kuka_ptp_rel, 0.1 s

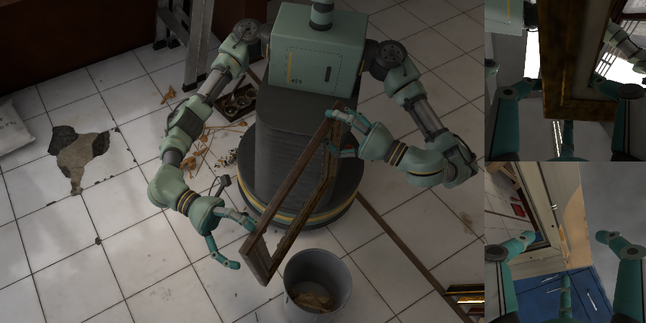R joints 75 20 -42 52 -74 66 156, 727 -42 855, 33 94 0, 80 -28 52, 104, tips 0 -60 147, 52 30 147, -52 30 147. L joints 66 41 -34 102 -53 81 68, 408 86 933, -34 -94 4, 61 -25 -75, 75, tips 0 46 146, 32 -25 145, -47 -19 146. Torso joints 24. Camera 1131 64 1713, -57 -16 -81, -26 97 -1

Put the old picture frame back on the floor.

R: PTP_REL {A1 0.11, A2 -0.18, A3 -0.06, A4 -0.27, A5 0.03, A6 -0.01, A7 -0.11}
R: GRIP(97.3)
R: SET_thumb({thumb_x 0.0, thumb_y 1.8, thumb_z 0.0})
R: SET_index({index_x -1.5, index_y -1.1, index_z 0.0})
R: SET_middle({middle_x 1.5, middle_y -1.1, middle_z 0.0})
L: GRIP(60.7)
